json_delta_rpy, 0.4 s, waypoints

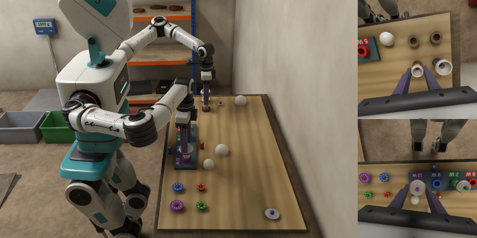R 405 -122 109, 0 -1 -100, 11 99 -1, 58. L 469 307 74, 0 0 -100, -6 100 0, 41. Base. Camera 518 -1183 900, -11 84 -53, 99 10 -4

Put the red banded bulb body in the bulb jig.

{"right": {"position": {"x": 0.0, "y": 0.0, "z": 7.0}, "grip": 0.46}, "left": {"position": {"x": 0.0, "y": 0.0, "z": 15.0}, "grip": 0.29}, "base": {"forward": -0.2, "left": 0.0, "turn_left": 0.0}}
